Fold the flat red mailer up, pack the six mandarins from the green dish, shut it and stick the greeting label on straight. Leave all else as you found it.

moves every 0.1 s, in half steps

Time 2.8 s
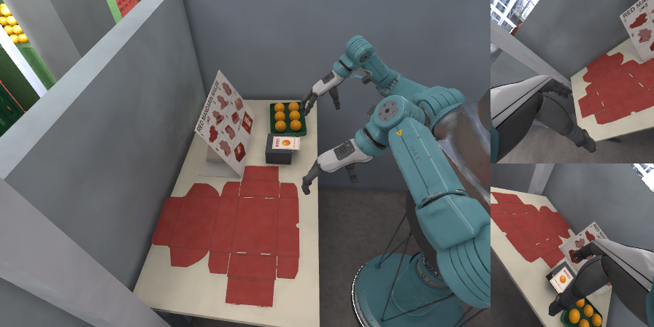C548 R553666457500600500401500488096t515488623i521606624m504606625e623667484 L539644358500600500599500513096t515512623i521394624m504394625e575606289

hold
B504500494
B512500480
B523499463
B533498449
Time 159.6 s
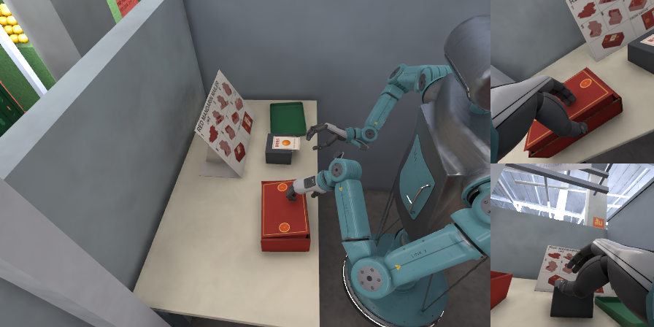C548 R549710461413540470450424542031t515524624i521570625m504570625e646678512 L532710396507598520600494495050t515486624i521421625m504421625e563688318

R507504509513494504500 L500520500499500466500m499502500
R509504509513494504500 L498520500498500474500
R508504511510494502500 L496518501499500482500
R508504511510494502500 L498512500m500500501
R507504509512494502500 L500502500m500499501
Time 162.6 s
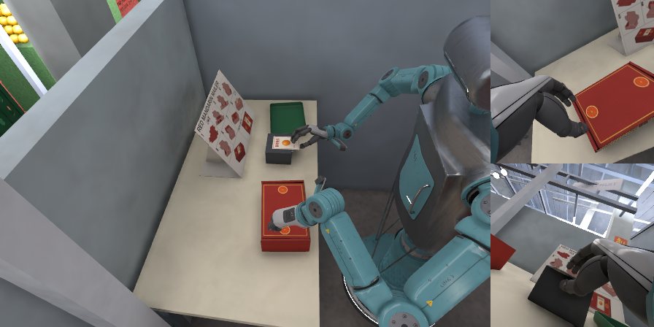C548 R535721471415543470454412507026t515527625i521568625m504567625e638681510 L515698362515596525599486496050t515486624i521421625m504421626e567679291

hold
hold
Rt500506500i500497500m500495500
hold
Rt500506500i500496500m500495500
Rt500505500i500496500m500495500
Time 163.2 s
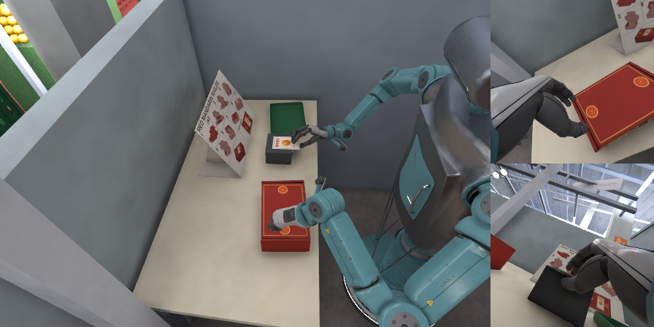C548 R535721471415543470453412507015t516533625i521564625m504562625e638681510 L515698362515596525599486496050t515486624i521421625m504421626e567679291

Rt500505500m500495500
Rt499505500i500496500m500495500
R500500500t499505500i500496501m500500499
Rt500505499i500496500m500501499
Rt500505500i500495500
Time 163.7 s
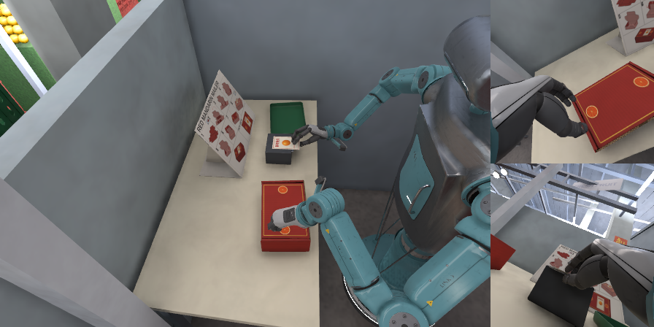C548 R535720471415543470453412507004t515540624i521558625m504561625e638681510 L515698362515596525599486496050t515486624i521421625m504421626e567679291

Ri500494500
Ri500495500
Rt500504499i500497499m500499500
Rt501510496i500494497m500497499
Rt502516493i499491495m500495498
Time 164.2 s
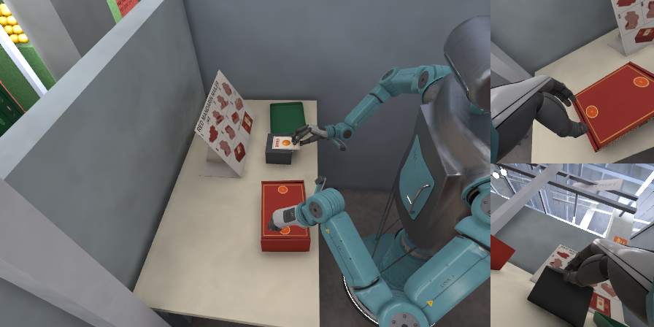C548 R535720471414542470454412507000t515544624i521556626m504560625e638680510 L515698362515596525599486496050t515486624i521421625m504421626e567679291

Ri499489495
Rt501512495i499488495m500495498
R502496500
R506486499
R514474498
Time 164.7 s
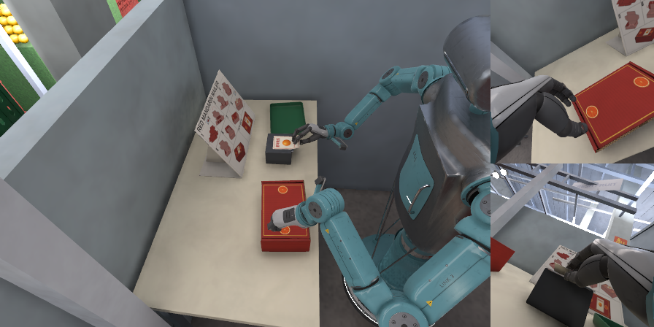C548 R535719471415543470453412507000t515546623i521555625m504558624e638680511 L515698362515596525599486496050t515486624i521421625m504421626e567679291

R520464499
R520458497
R522454497
R524448496
R526442496
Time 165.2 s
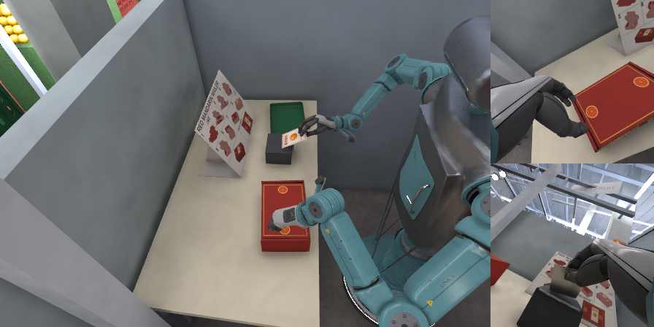C548 R542706470415543471453412507000t515546623i521555625m504558624e643670516 L515698362515596525599486496050t515486624i521421625m504421626e567679291

R524436496
R522430497
R516442498
R508474499
hold
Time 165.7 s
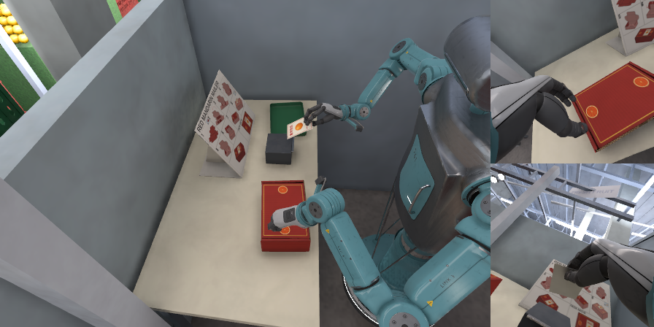C548 R546693470415543471453412507000t515546623i521555625m504558624e645656520 L515698362515596525599486496050t515486624i521421625m504421626e567679291

R500500500
hold
R490500477498500500500
R472500438494500501500
R459498407492500501500
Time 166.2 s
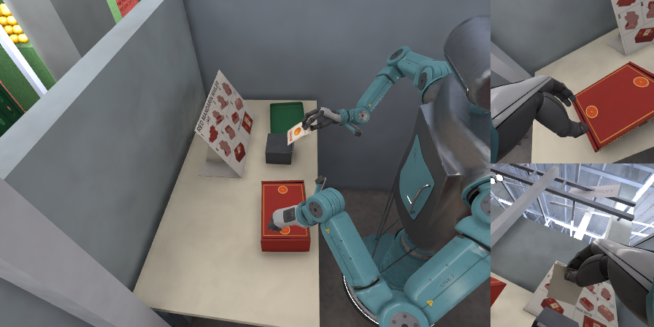C548 R542693461414542469454412510000t515546623i521555625m504558624e644663518 L515698362515596525599486496050t515486624i521421625m504421626e567679291

R458496397492500501500e461602457
R460498399492500501500
R458498399492498501500
R458500397492498501500
R458498397492500501500e440576424
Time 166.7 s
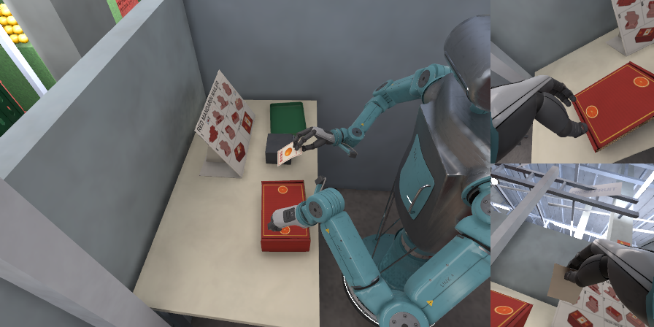C548 R530692433414538466455412516000t515546623i521555625m504558624e631690503 L515698362515596525599486496050t515486624i521421625m504421626e567679291

R458498399492500501500e437562421
R458498399492500501500e439554416
R458500399492500501500e442546410
R458500399492498501500e443536408
R468504408494498501500e455526416
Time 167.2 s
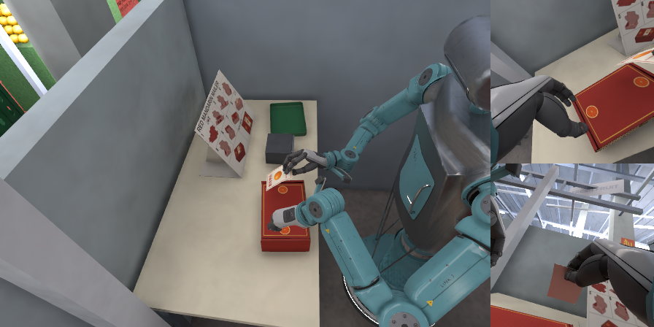C548 R519692405414534463456413523000t515546623i521555625m504558624e615704479 L515698362515596525599486496050t515486624i521421625m504421626e567679291

R482516424e473520431
R494526436498500498500e485514442
R497528440
R499528454
R501530478t502511496
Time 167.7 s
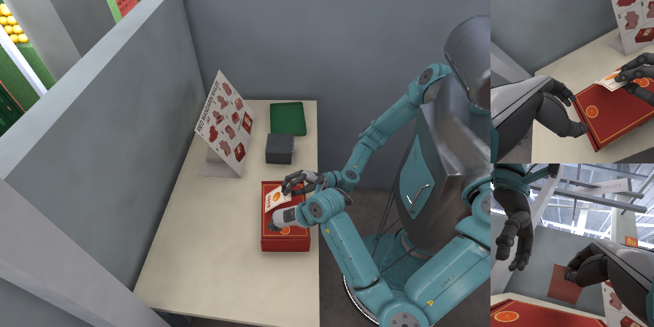C548 R517699390414534463456413524000t515546623i521555625m504558624e610708463 L515698362515596525599486496050t515486624i521421625m504421626e567679291

R504530497
R510530502
R516530500
R518528499
R516526500
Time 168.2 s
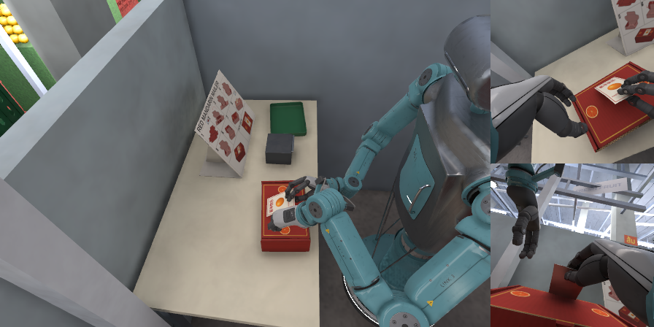C548 R520706390414534463456414524000t515546623i521555625m504558624e613709462 L515698362515596525599486496050t515486624i521421625m504421626e567679291

R514526500
R512526500
R512526500
R508520499
R504510499
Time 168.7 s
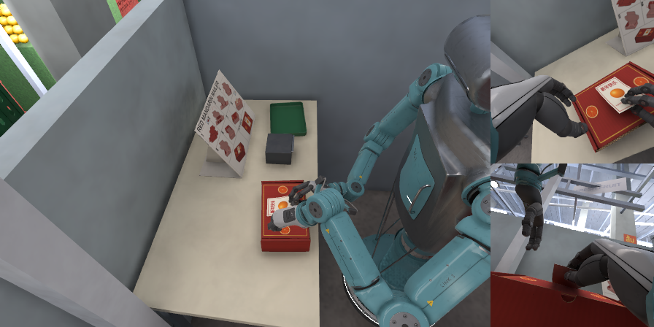C548 R523713390414534463456414524000t515546623i521555625m504558624e615710462 L515698362515596525599486496050t515486624i521421625m504421626e567679291

hold
hold
hold
R494486499
R488474500
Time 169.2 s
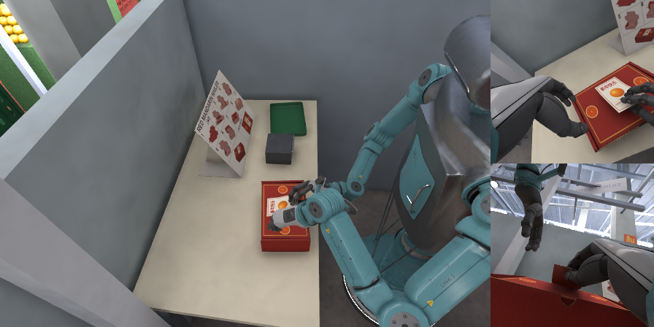C548 R523711390414534463456414524000t515546623i521555625m504558624e615710462 L515698362515596525599486496050t515486624i521421625m504421626e567679291

R484468500
R484468500
R484468500
R482470501e480492503
R480472501
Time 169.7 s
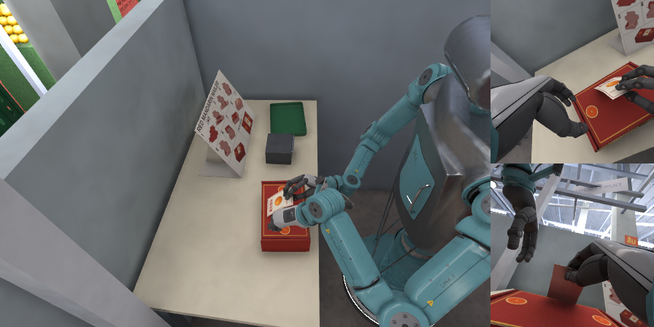C548 R518703390414534463456414524000t515546623i521555625m504558624e612709462 L515698362515596525599486496050t515486624i521421625m504421626e567679291

R482474501
R488476502
R494482501
R496484501
R498486500
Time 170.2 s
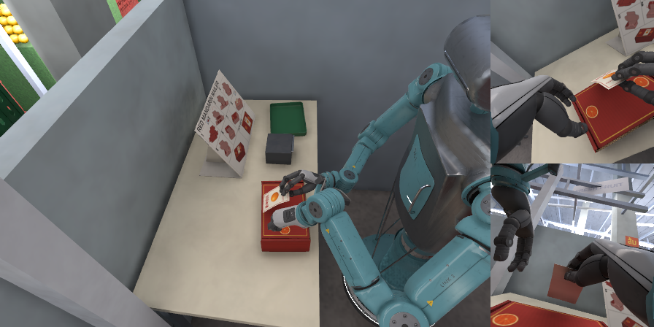C548 R515697390414534463456414524000t515546623i521555625m504558624e609708462 L515698362515596525599486496050t515486624i521421625m504421626e567679291

R500492500
hold
hold
R504508497500496502500
R508516497500494500500
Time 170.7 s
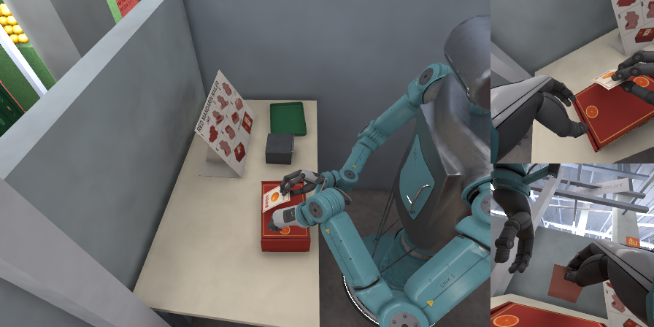C548 R516698390414534461456413523000t515546623i521555625m504558624e609708462 L515698362515596525599486496050t515486624i521421625m504421626e567679291

R510522498500494500500
R512522496500494500500
R514524498
R516528500
R518530499
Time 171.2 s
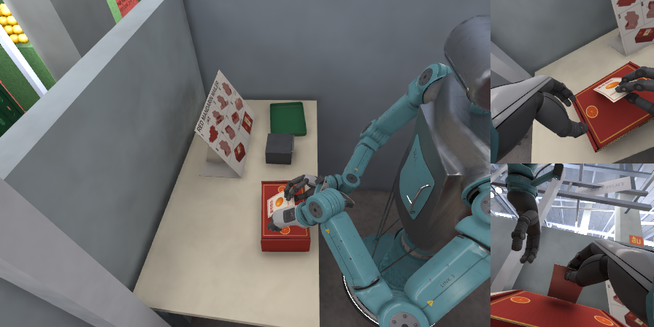C548 R519703389416534458455413521000t515546623i521555625m504558624e612708464 L515698362515596525599486496050t515486624i521421625m504421626e567679291

R516528500
R514528500
R512528500
R512526500
R510522500
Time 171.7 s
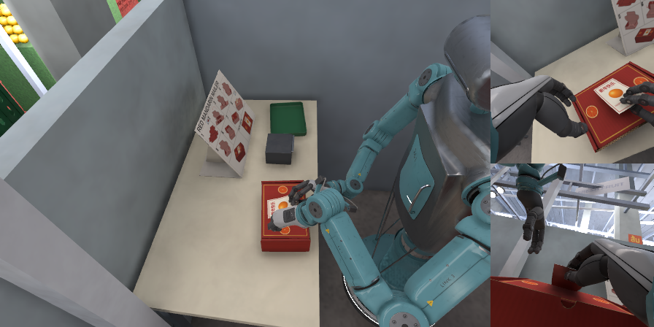C548 R524712389416534458455413521000t515546623i521555625m504558624e615709464 L515698362515596525599486496050t515486624i521421625m504421626e567679291

R506514501
hold
Rt503510496i499489495
hold
L497504507498500500500t500497500i500502501m500503500
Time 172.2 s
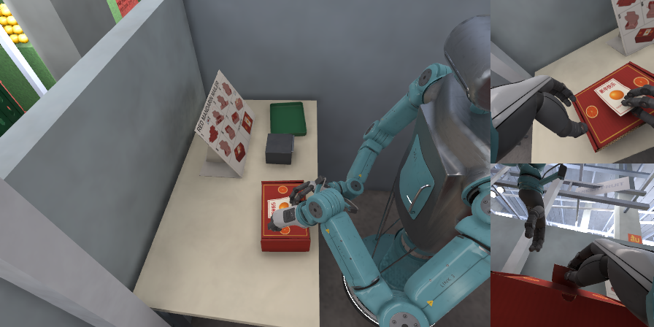C548 R524713389416534458455413521000t515545623i521555625m504558624e615710464 L515698362515596525599486496050t515486624i521421625m504421626e567679291

L486516541491502495500t500491500i500508501m500509500
L473530577484504490500t500488500i500512500m500513500
L466536596480506491500t500489500i500513500m500513500
L468536596480504491500t500489500i500507500m500506500
L471536585480504491500t500496500i500506500m500506500
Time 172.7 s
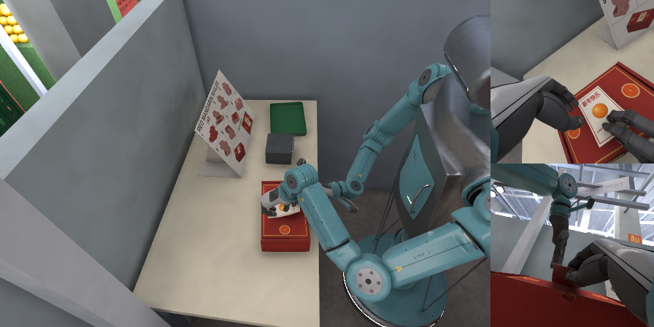C548 R524713389416534459455413521000t515545623i520555625m504558624e615710464 L509705380523597512597477495022t515472625i521434626m504435626e557678314

L475536573485504494500t500496500i500505500
L485536545491502497500t500498499i500504499m500502499
L494534515t501489497i499508497m500504498
L500528500t500498499i500502499m500501499
L500520500t500495498i500504499m500503499
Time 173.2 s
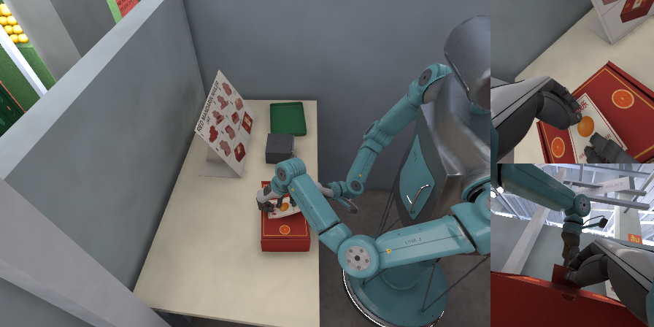C548 R524713389416534458455413521000t515545623i520555625m504558624e615710464 L506715390527596504596474495007t515464623i521442624m504440624e555677326

L500510500t501492497i500506498m500504499
Lt501489497i499507498
Lt501493498
Lt499509503i500493502m500495502
Lm500494502
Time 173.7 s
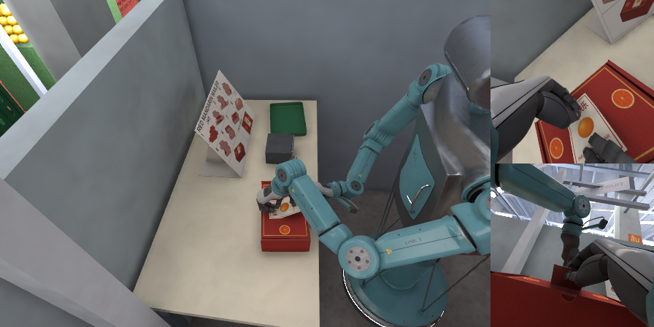C548 R524713389416534458455413521000t515545623i520555625m504558624e615710464 L506715390526596504596474495002t516461622i521444624m504443624e555678326

L500506500i501494502m500493503
L498512500i501495502m500494503
L498516500t500501501m500494503
L500518500i500493502m500492503
L502518500i501491503m500491504
Li501490503m500489504
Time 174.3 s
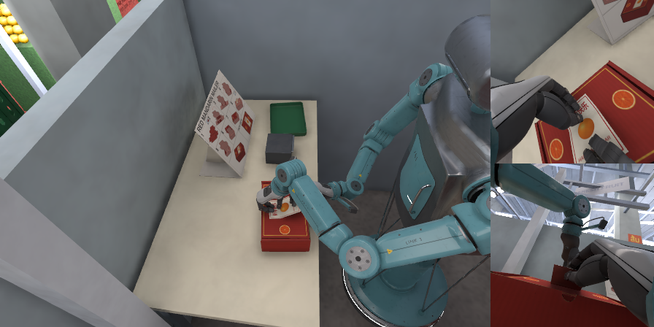C548 R524713389416534459455413521000t515545623i520555625m504558624e615710464 L506716390525597504597475495007t515467625i521445623m504444623e555678326

L502518500i501488504
Li501487504m500488505
Li501486504m500487505
Li501485504m500487505
Rt502508497i500492497 Li501484504m500486505
R496494501t501503499i500497499m500499499 Li501483504
R494488501t500499500i500501500m500501500 Li501483504m500486506
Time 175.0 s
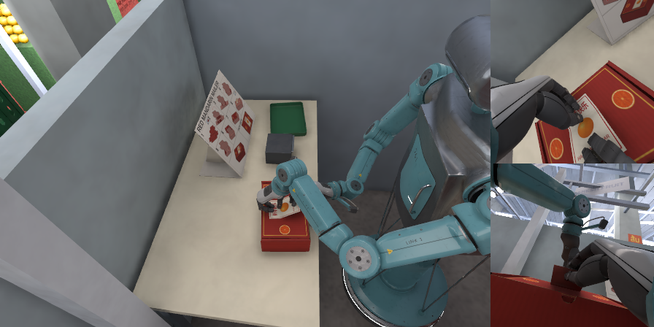C548 R524712389416534458455413521000t515544624i521555625m504558624e615710464 L506715390525597504597475495009t515467625i521444624m504441624e555678326

Rt500499500i500502500m500502500 Li501482504m499486506
R500496500t501499500i500502500m500503500 Li502481504m499485506
R502500500t501499499i500503500m500503500 L500520500i502481503
R504500499t502494499i500506500m500506500 L500520498i502481503
R504500501t502489500i500506501m500505501 L500518498i502481503m500485505
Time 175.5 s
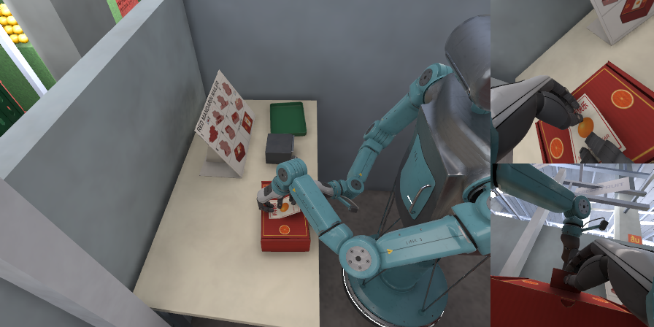C548 R524711389416534459455413521011t513536624i521560625m504564624e615710464 L506715390525597504597475495011t515467625i521441625m504440625e555678326

R504500501t503489500m500503501 Li502482503
R504500499t504491500m500499501 Li502482503m500485505
Ri500501500 L498520498
Rt505498499
Rt506500500
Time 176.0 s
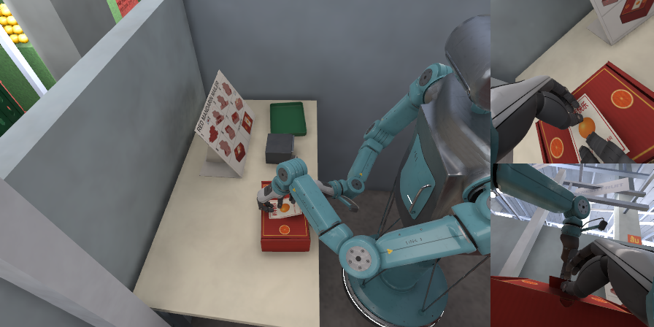C548 R524711389415534459455413521024t513525624i521563625m504564625e615710464 L506715390525597504597475495012t515467625i521439625m504439625e555678326

Rt506502500 L498518498
hold
Rt505503500 Li501484503
Rt504503500 Li501485503
Rt503503500 Li501486503m499487504
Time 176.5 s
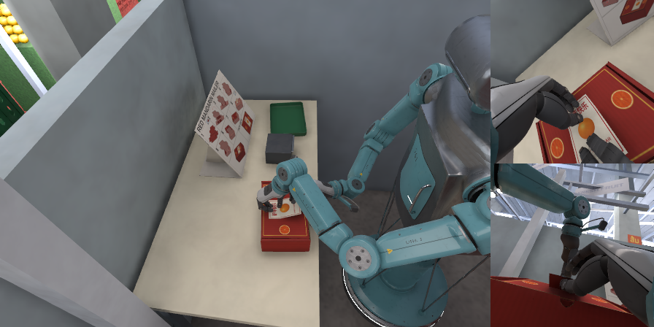C548 R525711389415534459455413521020t516528624i521563625m504564625e616710464 L506714390525597504597475495014t515467625i521437626m504438626e555678326

Rt503503500
Li501487502m499489503
Li501487502
Rt501501500 Li501488502m500490503
R500502500
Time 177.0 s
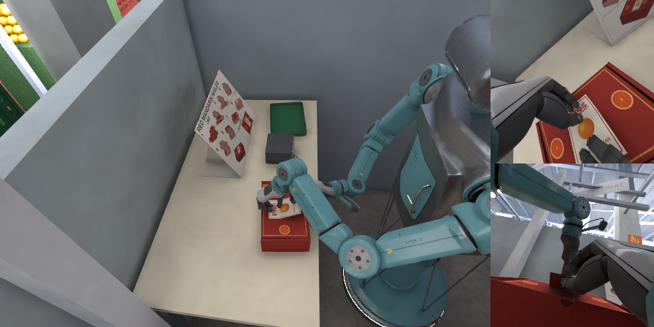C548 R525711389415534458455413521018t517531624i521563625m504564625e616710464 L506714390525597504597475495014t515467625i521438626m504437626e555678326

R500502500 Li501488502m500491503
R500502500 Li501489502
Rt500500501 Lm500492503
R500500500
Rt499500500 Lm500493503
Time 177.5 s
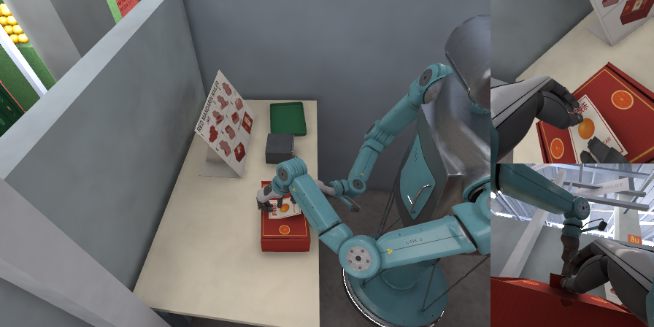C548 R526711389416534458455413521018t516530625i521563625m504564625e616710464 L506714390525597504597475495014t515467625i521438626m504437626e555678326

R498502500 Li501490501m500493502
Rt499500499
Rt499499500 Lm500494502
Li501490502
R496502501 Li501491502m500494503
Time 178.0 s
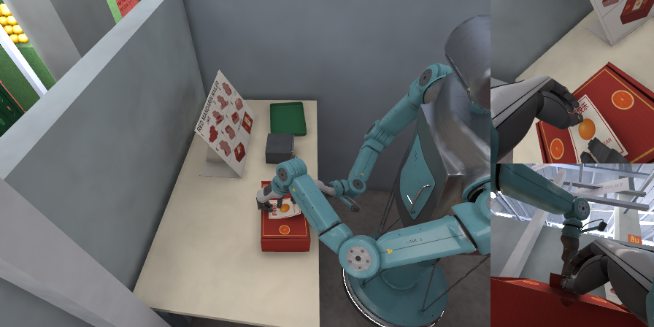C548 R526711389416534458455413521019t515530624i521563625m504564625e616710465 L506715390525597504597475495014t515467625i521438625m504438625e555678326

L502520498
R496502501
Lm500494503
Lm500495503
Li500492503
R502502500 L502522498
R512500500
R520500499 L504522497
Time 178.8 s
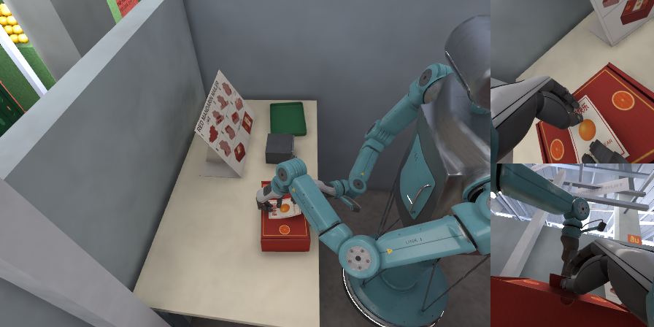C548 R527711389416534458455413521019t515530625i521563625m504564625e617710465 L505715390525597504597476495012t515467625i521440626m504439626e555678326

R520500499 Li501491502
R520496525
R517488572e521482572 Li501491501m499495502
R514480605e525468597
R511478614e530458601
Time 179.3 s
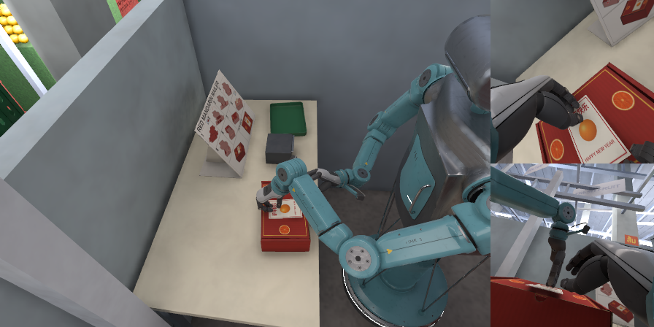C548 R532708402416534458455413521019t515530625i521563625m504564625e622707478 L505715390525597504597476495012t515467625i521440625m504439625e555678326

R507478612
R499478613
R493480614 Lm500495502
R491482615 L504522497
R493484588
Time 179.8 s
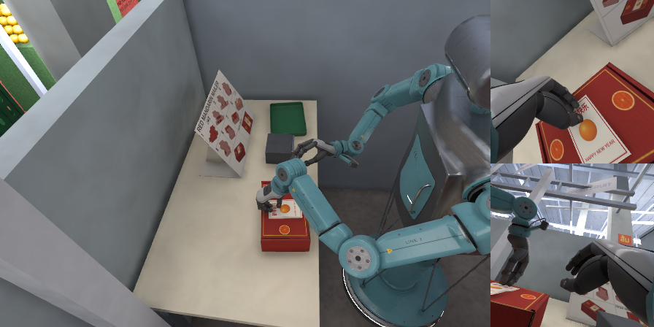C548 R533702434416534458455413521019t515530625i521563625m504564625e630691501 L505715390525597504597476495012t515467625i521440625m504439625e555678326

R496492541
R497500509
hold
Li500490503
R498502500 L502520490
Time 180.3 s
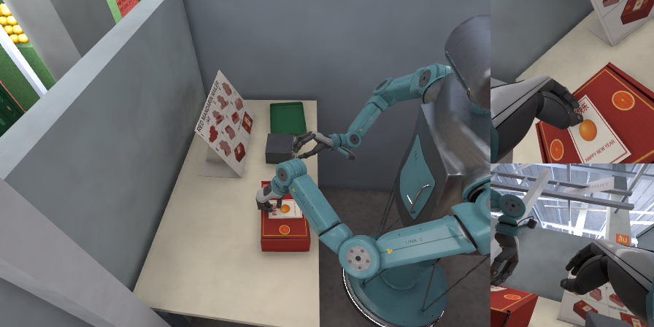C548 R533701439416534458455413521019t515530625i521563625m504564625e631688504 L505715390525597504597476495012t515467625i521440625m504439625e555678326

L500520476499500494500
L509518468
L530516471
L550516480
L557516487i500495501m500499501
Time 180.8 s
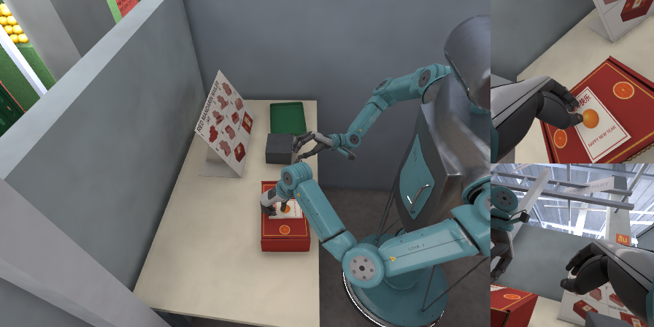C548 R532701439416534458455413521019t515530625i521563625m504564625e631688504 L510714386525597505597476495018t515467625i521433627m504435627e557680321

L559516491i500499500m500502500
L560514493i500501500m500504499
L562514494i500503499m500504498
L562514496i500506499
L548510507i500505499
